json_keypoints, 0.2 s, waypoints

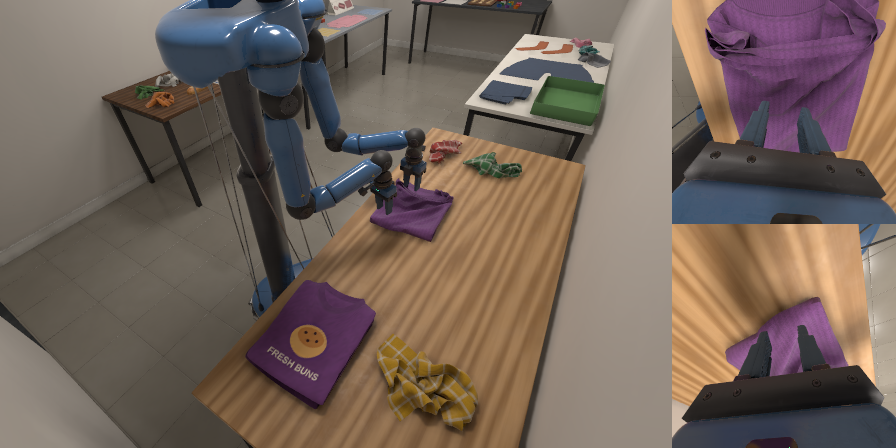R 372 -22 918, 10 5 -99, -70 71 -4, 38. L 487 135 917, 6 2 -100, 79 -61 3, 41. Base. Camera 321 -1054 1798, -10 72 -68, 99 10 -4
{"right": {"points": [360.1, -27.7, 1036.9, 393.0, -42.4, 918.7, 351.9, -1.0, 916.6]}, "left": {"points": [480.4, 132.6, 1036.4, 511.4, 116.2, 917.6, 462.8, 153.4, 915.6]}, "base": [0.0, 0.0, 0.000]}

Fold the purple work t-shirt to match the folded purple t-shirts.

{"right": {"points": [376.1, -40.0, 1036.7, 410.7, -53.4, 919.0, 364.6, -17.7, 915.8]}, "left": {"points": [474.8, 135.0, 1037.1, 507.5, 121.2, 918.5, 455.1, 152.6, 916.1]}, "base": [0.1, 0.5, 0.000]}
